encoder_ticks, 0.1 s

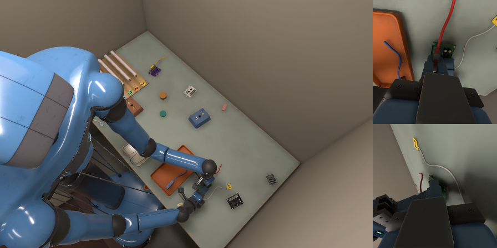R joints -29 11 63 59 -37 16, 503 151 21, 35 78 -52, -21 -48 -85, 0. L joints -2 9 90 5 -102 60, 475 185 49, -6 -8 -100, 84 -55 -1, 13. Torso joints 746. Base. Camera 472 -134 1416, -12 41 -90, 95 30 1
1716,2168,2768,2716,1630,2226,0,2028,2146,3075,2103,885,2726,13,746,0,0,2048

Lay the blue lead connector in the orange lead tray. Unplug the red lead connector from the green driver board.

1710,2178,2730,2699,1636,2227,0,1984,2118,3124,2028,913,2754,0,745,0,0,2048
